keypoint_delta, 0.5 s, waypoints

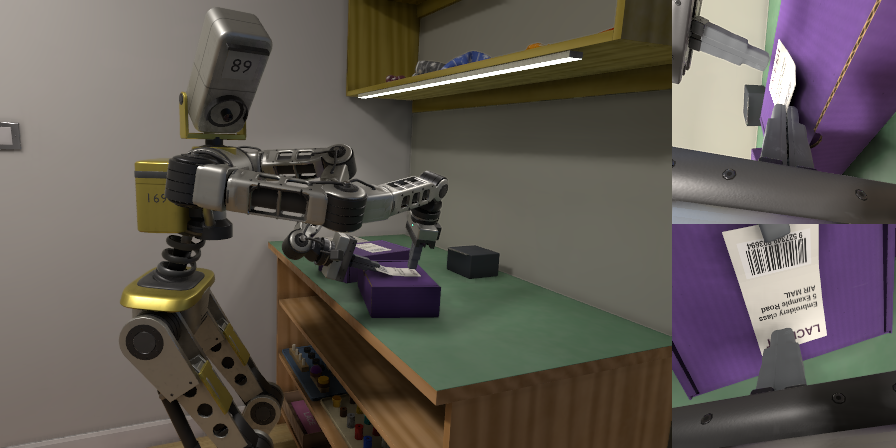R 200 297 1159, -13 96 24, -8 -26 96, 0. L 104 308 1165, 92 30 25, -31 95 -3, 0. Base. Camera 400, 0 17 99, 100 -2 0

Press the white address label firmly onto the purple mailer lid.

R499519506501501496501498504 L501500500495512500502490501 B500500500
